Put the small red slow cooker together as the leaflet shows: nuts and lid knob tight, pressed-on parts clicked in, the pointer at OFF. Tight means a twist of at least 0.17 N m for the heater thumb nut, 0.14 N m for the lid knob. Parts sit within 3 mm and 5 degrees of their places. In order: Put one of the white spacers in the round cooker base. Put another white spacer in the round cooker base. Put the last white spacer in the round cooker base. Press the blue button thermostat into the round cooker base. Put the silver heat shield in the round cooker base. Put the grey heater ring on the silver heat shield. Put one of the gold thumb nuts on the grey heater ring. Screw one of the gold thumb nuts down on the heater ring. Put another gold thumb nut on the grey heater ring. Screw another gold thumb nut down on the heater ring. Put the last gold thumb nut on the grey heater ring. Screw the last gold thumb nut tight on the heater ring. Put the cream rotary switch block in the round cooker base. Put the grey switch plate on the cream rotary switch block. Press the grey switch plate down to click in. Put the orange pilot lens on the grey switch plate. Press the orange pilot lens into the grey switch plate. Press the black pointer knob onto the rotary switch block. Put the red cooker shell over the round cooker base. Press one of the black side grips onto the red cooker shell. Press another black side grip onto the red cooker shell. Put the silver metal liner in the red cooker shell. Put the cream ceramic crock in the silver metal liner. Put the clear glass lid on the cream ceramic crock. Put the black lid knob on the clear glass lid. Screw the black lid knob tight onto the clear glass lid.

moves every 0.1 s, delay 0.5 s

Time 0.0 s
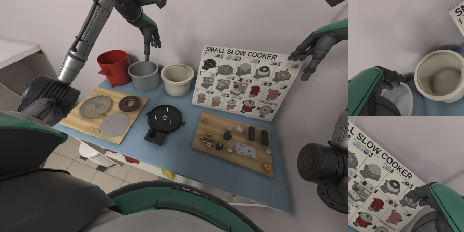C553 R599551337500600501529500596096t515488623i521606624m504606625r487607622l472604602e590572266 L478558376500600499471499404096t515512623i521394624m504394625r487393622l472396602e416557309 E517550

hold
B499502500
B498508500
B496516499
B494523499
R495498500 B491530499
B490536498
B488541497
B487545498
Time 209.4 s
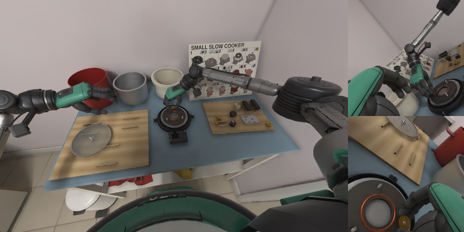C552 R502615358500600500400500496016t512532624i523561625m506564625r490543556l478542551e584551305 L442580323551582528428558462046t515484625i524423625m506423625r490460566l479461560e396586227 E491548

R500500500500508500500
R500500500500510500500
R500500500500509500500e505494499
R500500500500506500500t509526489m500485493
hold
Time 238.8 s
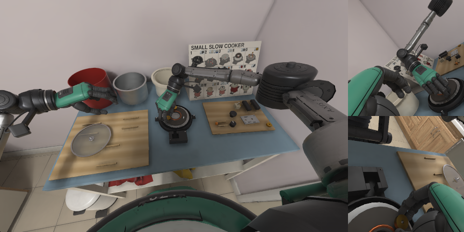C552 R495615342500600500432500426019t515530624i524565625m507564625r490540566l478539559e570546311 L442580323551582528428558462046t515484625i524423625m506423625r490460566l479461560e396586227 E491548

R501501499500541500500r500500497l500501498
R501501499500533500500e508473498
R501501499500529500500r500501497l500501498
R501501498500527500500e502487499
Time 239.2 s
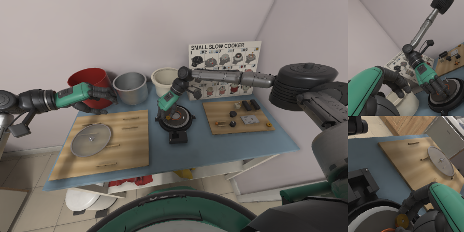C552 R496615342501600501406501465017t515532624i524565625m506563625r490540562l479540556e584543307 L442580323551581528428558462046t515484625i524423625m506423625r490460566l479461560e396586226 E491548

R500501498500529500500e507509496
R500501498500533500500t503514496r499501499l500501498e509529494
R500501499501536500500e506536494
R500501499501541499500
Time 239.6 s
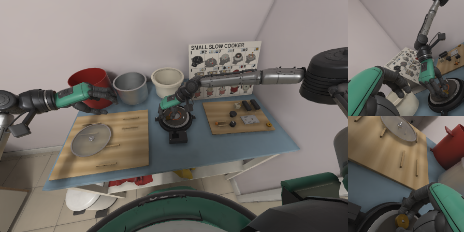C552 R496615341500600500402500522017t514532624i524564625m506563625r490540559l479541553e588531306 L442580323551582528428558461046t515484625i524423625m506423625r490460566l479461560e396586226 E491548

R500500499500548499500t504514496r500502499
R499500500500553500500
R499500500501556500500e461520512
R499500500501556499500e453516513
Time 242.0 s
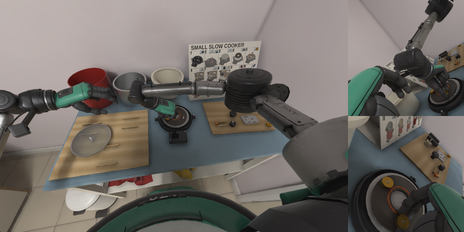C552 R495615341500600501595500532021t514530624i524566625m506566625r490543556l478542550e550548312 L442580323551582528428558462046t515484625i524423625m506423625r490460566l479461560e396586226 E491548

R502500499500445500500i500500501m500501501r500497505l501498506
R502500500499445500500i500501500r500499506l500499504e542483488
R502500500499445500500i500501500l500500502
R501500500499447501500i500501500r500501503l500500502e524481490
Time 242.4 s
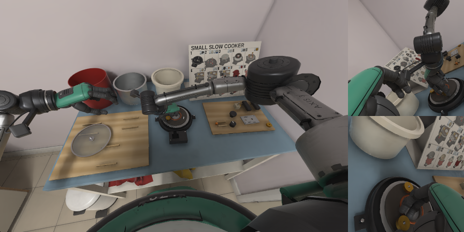C552 R495615341500600501544499590026t514527624i524568624m506568624r490543556l478542550e566540313 L442580323551581528428558462046t515484625i524423625m506423625r490460566l479461560e396586227 E491548

R501500501499459501500r500500502
R501499502499473501500r500500502e499480499
R501499502499480501500l501500502
R500500501499481501500r500499501e489478502
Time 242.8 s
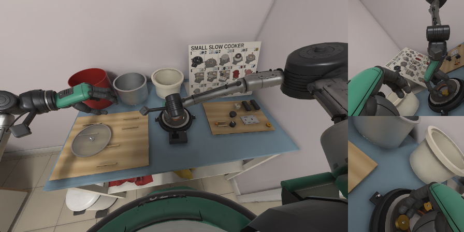C552 R495615341501600500463500593028t514525624i524568625m506569625r490541562l478540556e583533308 L442580323551582528428558462046t515484625i524423625m506423625r490460566l479461560e396586227 E491548

R501500500499480501500r500499501
R501499502500481500500l500499501e495493501
R499499502501481500500
R499500500500479500500e516534498
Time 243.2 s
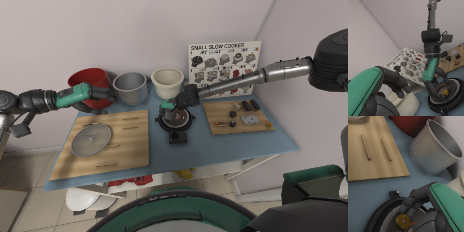C552 R496615341501600500420500560028t514525624i524569625m506569625r490541565l478540558e585524307 L442580323551582528428558461046t515484625i524423625m506423625r490460566l479461560e396586226 E491548

R500499500500479501500
R501499500500479501500e511535496
R500499500500477500500e503535498
R500500501500465499500e490537502
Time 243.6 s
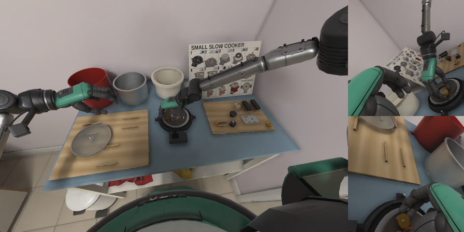C552 R496615342500600500406500535028t514525624i524569625m506569625r490540566l479539559e583521308 L442580323551582528428558462046t515484625i524423625m506423625r490460566l479461560e396586226 E491548

R500501501500452500500
R499500501499445501500
R498499501499447501500e451508513
R498499500500467500500
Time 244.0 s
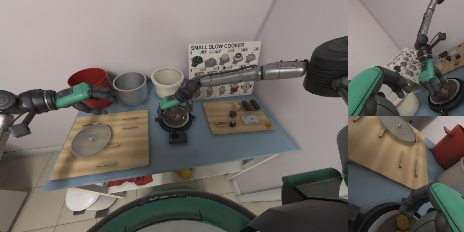C552 R495615341500600500400500504028t514525624i524569625m506569625r490540566l479539560e587537306 L442580323551582528428558462046t515484625i524423625m506423625r490460566l479461560e396586226 E491548

R499499500501488499500
R501500499
hold
Rt501502500i500498500m500497500
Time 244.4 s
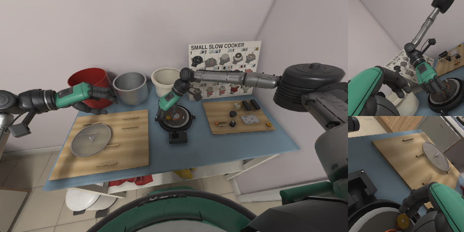C552 R495615342499600500421499438028t514525624i524569625m506569625r490540566l479539560e572546310 L442580323551582528428558461046t515484625i524423625m506423625r490460566l479461560e396586226 E491548

R500500500t501504500i500496500m500495500
Ri500496500m500495500
R501500500500501500500t500504500i500496500m500495500
Rt500503500i500496500m500495500
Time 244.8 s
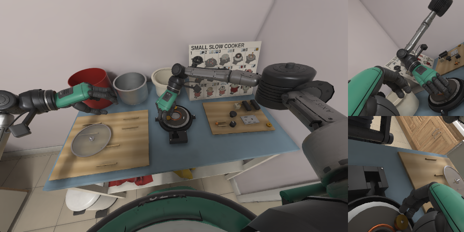C552 R495615342500600500435500424028t514525624i524569625m506569625r490540566l479539560e569546311 L442580323551582528428558462046t515484625i524423625m506423625r490460566l479461560e396586227 E491548

R501500500500502500500t500504500i500501500m500499499
R501500500500502500500t500504499i499498499m500497498r500500499
R501500500500504500500t501510497i499495498m500494497r500500497l501501498
R501500500500510500500t502514496i499491498m500491497
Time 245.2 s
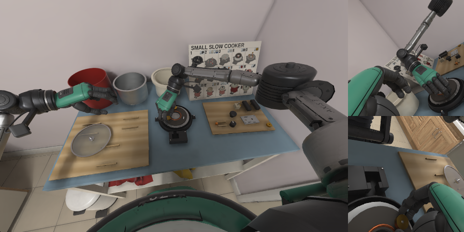C552 R495615341500600500435500424021t515529624i524565625m506564626r490540566l479539560e569546311 L442580323551582528428558461046t515484625i524423625m506423625r490460566l479461560e396586226 E491548

R501500499500528500500t502513496i499492498r500500497l501500497
R502500499500545500500t502513496m500491497r500500497l500500497e540492489
R502500499500549500500r500500497
R502501499500548500500r500500497l500500498e529477491
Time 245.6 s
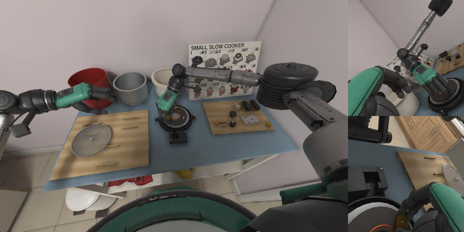C552 R495615342500600500433500426019t515530624i524565625m506564625r490540566l479539560e571546311 L442580323551582528428558462046t515484625i524423625m506423625r490460566l479461560e396586226 E491548

R502501499500542500500r500500497l501501498
R502501498500534500500
R502501498500530500500r500501498l500501498
R502501498500529500500e502487499
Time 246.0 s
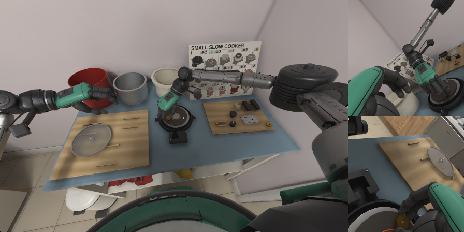C552 R496615342501600500406501465017t515532624i524564625m506563626r490540562l479539556e584543307 L442580323551581528428558462046t515484625i524423625m506423625r490460566l479461560e396586226 E491548

R502501498500529500500
R501501498500531499500r499501499l500501498
R501501498501532499500
R501501498501536500500
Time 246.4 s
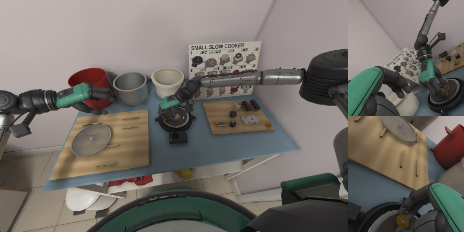C552 R496615341500600500402500522017t515532624i524564625m506563626r490540559l479540553e589533306 L442580323551581528428558462046t515484625i524423625m506423625r490460566l479461560e396586226 E491548

R501501498500545500500m499490496r500501499
R500501499500553500500e474519510
R500501499501555499500
R500500499501555499500e456517513
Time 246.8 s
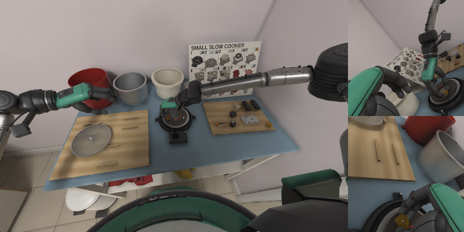C552 R496615341500600499421500562017t515532624i524564625m506563626r490541557l478541551e590535305 L442580323551582528428558462046t515484625i524423625m506423625r490460566l479461560e396586226 E491548

R500500499500556499500
R499500500500556499500e452519507
R499500499500555499500m500493497r500501500e452516503
R499500499500555499500e454502503
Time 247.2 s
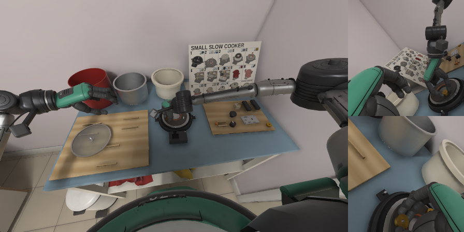C552 R496616341499600500478500598016t516532624i524564625m506563625r490542556l478542551e581544308 L442580323551582528428558462046t515484625i524423625m506423625r490460566l479461560e396586226 E491548

R499500500499555499500e456493502
R499499500500546499500e466494500
R500499499500525499500
hold
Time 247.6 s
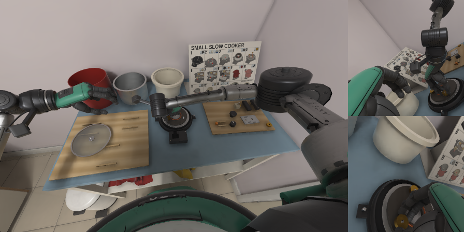C552 R496615341499600501556500583017t516531624i524563625m506562625r490542556l478542551e562551311 L442580323551582528428558461046t515484625i524423625m506423625r490460566l479461560e396586226 E491548

Rt501512496i499494498
R500499499500500500500t501513496i499493498
Rt501514496
hold
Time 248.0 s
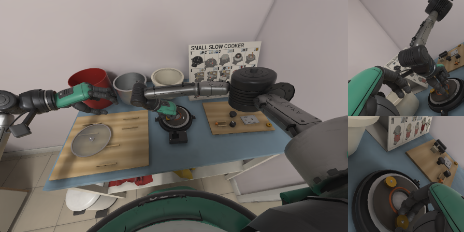C552 R495615341500600501597500525017t516531624i524564625m506562625r490543556l478542551e549549311 L442580323551582528428558462046t515484625i524423625m506423625r490460566l479461560e396586226 E491548

R500499500t500509498i499496499m500496499
R499499501t500501500i500499500m500499500
R499498501500498500500t500499500i500501500m500501500
R499498500500497500500t500498500i500502500
R499499500500489500500m500501499
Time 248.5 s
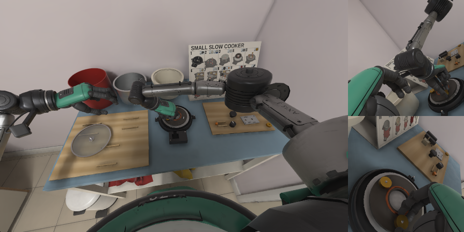C552 R495616340500600501597500523017t516531624i524564625m506562625r490543556l478542551e548549311 L442580323551582528428558461046t515484625i524423625m506423625r490460566l479461560e396586226 E491548

R500500500500469501500t500497500i500502500m500502500
R501500500500452501500i500503500m500503500e529481505
R502499500500445500500
R502500499500445500500i500501500m500501499e539477501
R501500499500445500500t500499500m500502500r500498504l500499501
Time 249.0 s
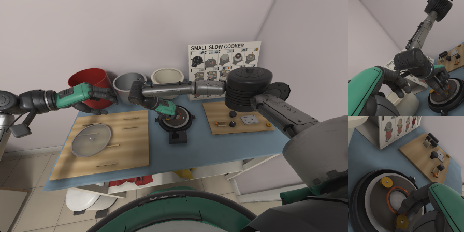C552 R495615341500600501595500530021t515529624i524566625m506565626r490543556l478542551e549549312 L442580323551582528428558462046t515484625i524423625m506423625r490460566l479461560e396586226 E491548

R501500500500445500500r500499504l500498505
R502500500500445500500t500499500i499500500r500498507l500499504e546484489
R502500500499445500500t500499500m501500500l501499506
R502500500499445501500r500499505e534482487
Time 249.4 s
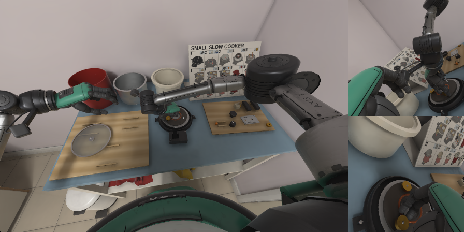C552 R495615341500600501548500588026t515527624i524569625m506567625r490543556l478542551e563540313 L442580323551581528428558462046t515484625i524423625m506423625r490460566l479461560e396586226 E491548

R502500501499450501500r500500502l501499503
R501499502500465501500r500500502l500500502
R500499501500477501500l500500501e499482499
R501500501499482501500e492476501
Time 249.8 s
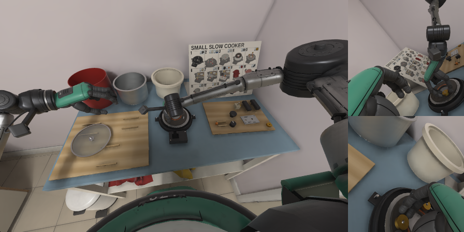C552 R495615341501600500467500594028t515526624i524569625m506569625r490540563l478540556e581533309 L442580323551581528428558462046t515484625i524423625m506423625r490460566l479461560e396586226 E491548

R501500501499482501500
R501500501499482500500e484478502 Le500500501
R500500501500482500500e491490501
R499499501500482500500
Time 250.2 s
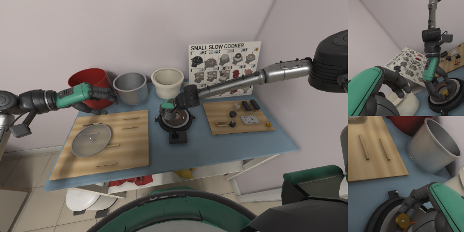C552 R496615341501600501421500562028t515525624i523569625m507569625r490540566l479539559e586525307 L442580323551582528428558461046t515484625i524423625m506423625r490460566l479461560e396586226 E491548

R500499500500481500500
R500498500500480501500e518538497
R501500500500480500500e513539497
R501500501500480500500
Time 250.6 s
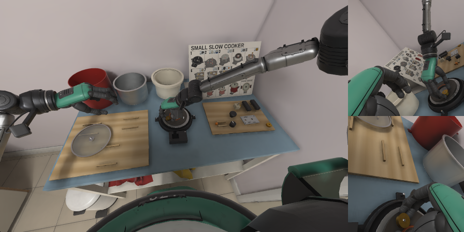C552 R496615341500600501408500539028t515525624i523569625m507569625r490540566l479539559e581517308 L442580323551582528428558462046t515484625i524423625m506423625r490460566l479461560e396586227 E491548

R499501500500472500500e497536500
R499499501500458500500
R500501501499448500500
R499500501499445501500
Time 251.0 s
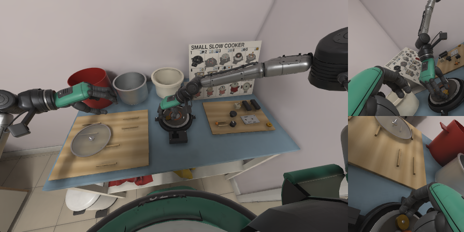C552 R496615341500600501401500511028t515525624i523569625m507569625r490540566l479539559e587531307 L442580323551582528428558462046t515484625i524423625m506423625r490460566l479461560e396586226 E491548

R498499500499457501500
R498499500500479500500
R500499500501494499500
hold
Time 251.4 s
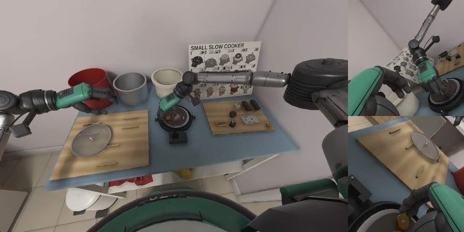C552 R496615342500600500411501455028t515525624i523569625m507569625r490540566l479539559e580544309 L442580323551582528428558461046t515484625i524423625m506423625r490460566l479461560e396586226 E491548

hold
Rt500504500i500495500m500495500
R500500501
R500500501500501500500t500504500i500495500m500494500
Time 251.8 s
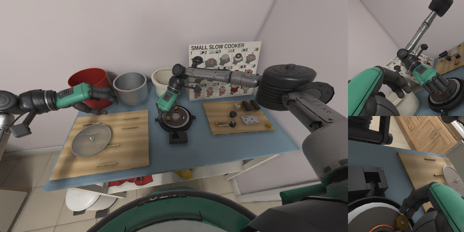C552 R496615341499600500435500424028t515525624i523569625m507569625r490540566l479539559e570547311 L442580323551582528428558461046t515484625i524423625m506423625r490460566l479461560e396586226 E491548

Rt500504500i500499500m500500499
R501500500500502500500i500500499
R501500501500503500500t499500500i500498499m500497499
R500500500500505500500t500504499i499494499m499493499r500500499
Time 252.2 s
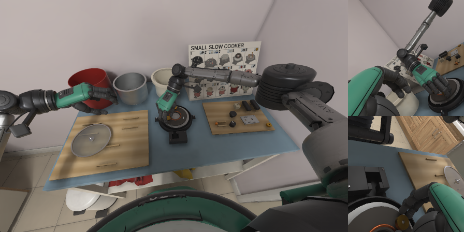C552 R496615342500600500435500424023t515528624i524565626m507566626r490540566l479539559e569546311 L442580323551582528428558461046t515484625i524423625m506423625r490460566l479461560e396586226 E491548

R500499500500510500500t501511497i499492499m499491498r500500497l500500497e510495499
R501500500500527499500t501515496i499491498m499491497l501500497
R502501500501544499500r500500497
R502500500501549500500t502515495i499491497m500492497r500500497l501501498e540486487
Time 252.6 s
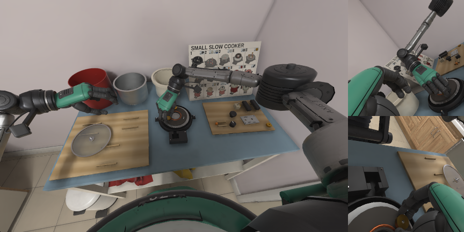C552 R496615342500600500433500426020t515530624i524566625m507566625r490540566l479539559e570547311 L442580323551582528428558462046t515484625i524423625m506423625r490460566l479461560e396586226 E491548

R502501500501548501500r500500497l500500498e529476491
R502501499500542500500m500491497r500500497l500500498
R502501499500534500500t502513496r500500497l500500498
R502501499500530500500e503474499
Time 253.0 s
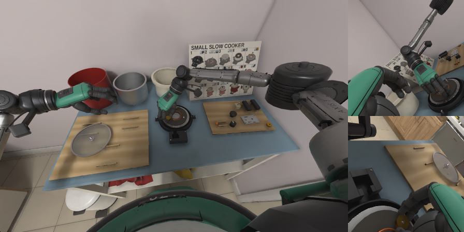C552 R496615341501600500410501456017t515532624i524563626m506563625r490540563l479539556e580544309 L442580323551581528428558462046t515484625i524423625m506423625r490460566l479461560e396586226 E491548

R502501499500528500500r500501497l500501498e502484499
R502501498500529500500e505507497
R501501498500533500500e510526494
R501501499501535500500i497491497r499501499l500501499e507535494
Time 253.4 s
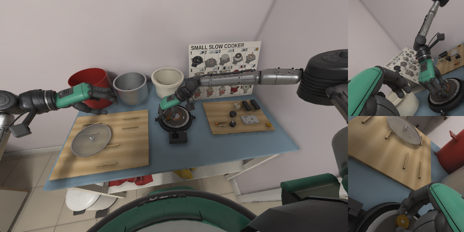C552 R496615341501600500401501516016t515532624i525563625m506563626r490540560l479540554e589534306 L442580323551581528428558462046t515484625i524423625m506423625r490460566l479461560e396586227 E491548

R501501499501540500500
R501501499501549499500
R500501499500554499500r500502499
R500500500500555500500e462518512
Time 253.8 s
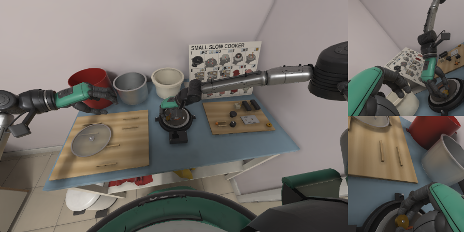C552 R496615341500600499418500557016t514532624i525563625m506563626r490541557l479541552e591535305 L442580323551582528428558462046t515484625i524423625m506423625r490460566l479461560e396586226 E491548

R500500499501556500500
R500500499501556499500e451513511
R500500500500555499500
R499500500500555499500e451507505
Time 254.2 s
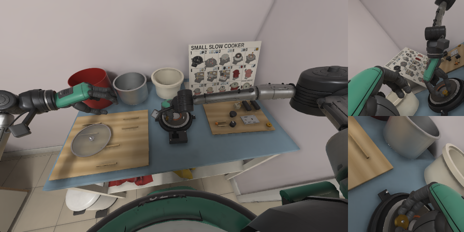C552 R496615341500600500472500596017t515532624i524564625m506563626r490542556l478541551e586547306 L442580323551582528428558462046t515484625i524423625m506423625r490460566l479461560e396586227 E491548

R499500499499555499500e452493506
R499500499499555499500t501515495i499492498m500493497e456486504
R500499499500542499500e468488502
R500499499500520499500
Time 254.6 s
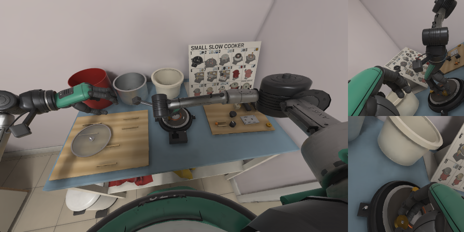C552 R496615341499600501551500586017t516530624i523563625m506562625r490543556l478541551e567554310 L442580323551582528428558461046t515484625i524423625m506423625r490460566l479461560e396586226 E491548

hold
hold
R500499500500500500500
hold
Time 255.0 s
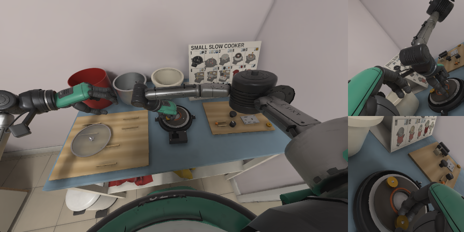C552 R495615341500600501596500527017t515531624i524563625m506562626r490543556l478541551e550550311 L442580323551582528428558462046t515484625i524423625m506423625r490460566l479461560e396586226 E491548

hold
hold
hold
hold
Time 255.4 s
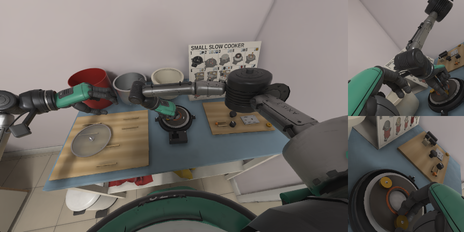C552 R495615341500600501597500523017t515531624i524563625m506562625r490543556l478541551e548550311 L442580323551582528428558461046t515484625i524423625m506423625r490460566l479461560e396586226 E491548

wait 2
R499498499t500510497i499494498m500495498
R499497500500499500500t500502500i500499500m500499500
R499497500500498500500t500499500i500501500m500501500
R499497499500493501500t500498500i500501500
R500498499500475501500i500502499m500501499
R500500500500455500500t500497500i500502500m500502499e526482505
R501500500500446500500t500497500i499503500m500503500
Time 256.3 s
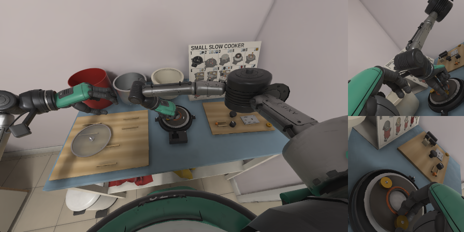C552 R495615341500600501597500523017t515531624i524563625m506563626r490543556l478541551e548550311 L442580323551582528428558461046t515484625i524423625m506423625r490460566l479461560e396586226 E491548

R502500499500444500500m500503500e539478501
R502500499500444500500i500502500
R502500499500444500500t500499500m500502500r500499502l501498503e543480494
R502500500500444500500m500501500r500498506l500498505
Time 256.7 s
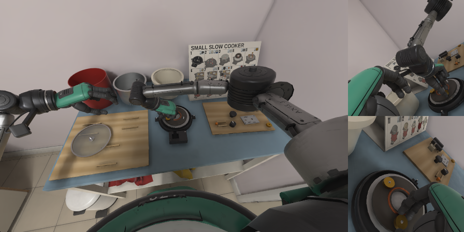C552 R495615341499600501588500548022t515529624i525566625m506565626r490543556l478541551e554545313 L442580323551582528428558462046t515484625i524423625m506423625r490460566l479461560e396586226 E491548

R502500500500444500500r500499504l500499504
R502500500499445501500r500499506l500500502e537484486
R502500501499448501500r500499505l501500502
R501499502499460501500
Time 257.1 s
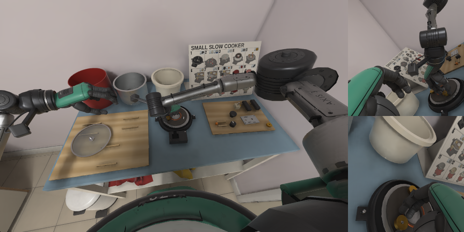C552 R495615341500600500523500597027t515526624i524569626m506569626r490543556l478541551e572537312 L442580323551581528428558462046t515484625i524423625m506423625r490460566l479461560e396586226 E491548

R501500502499473501500l500500502e499482499
R500500502500479501500r500500501l500500502
R500500501500480501500
R501499501499480500500e489483503
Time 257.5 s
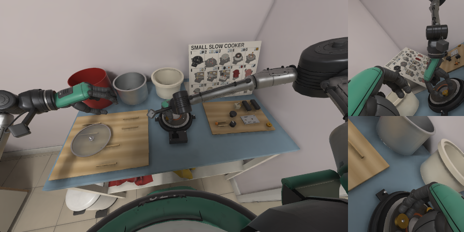C552 R496615340501600500443500582028t515526624i524569626m506569626r490541563l478540556e586530307 L442580323551582528428558462046t515484625i524423625m506423625r490460566l479461560e396586226 E491548

R501499502500480500500l501500501e498501501
R499499501500479500500e511527499
R499499500500477500500e515539497
R501500500500476501500e510540497
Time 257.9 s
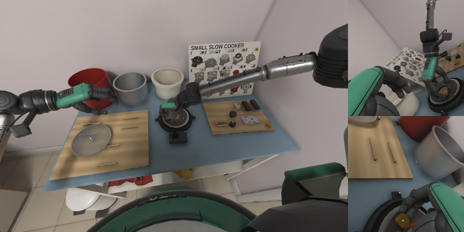C552 R496615341500600500414500552029t515526624i524569626m506569626r490540566l478539558e585522307 L442580323551582528428558461046t515484625i524423625m506423625r490460566l479461560e396586226 E491548

R500499500500476501500e504535497
R500500500500469500500e494538500
R500500502500456500500
R500501501499459500500
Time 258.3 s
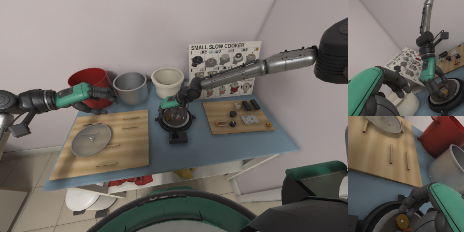C552 R496614341500600500403500524029t515526624i524569626m506569626r490540566l479539559e587529307 L442580323551582528428558462046t515484625i524423625m506423625r490460566l479461560e396586226 E491548

R498498500500478501500
hold
hold
R501500500
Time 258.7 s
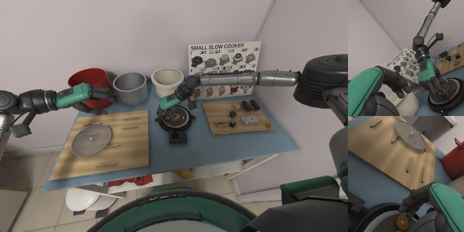C552 R496614341500600500402501480029t515526624i524569626m506569626r490540566l479539559e584544307 L442580323551582528428558462046t515484625i524423625m506423625r490460566l479461560e396586227 E491548

Rt500504501i499494500m500494500
R500502501
Rt500505500i500494500m500494500
R500501500500501500500t500506499i500499499m500499499
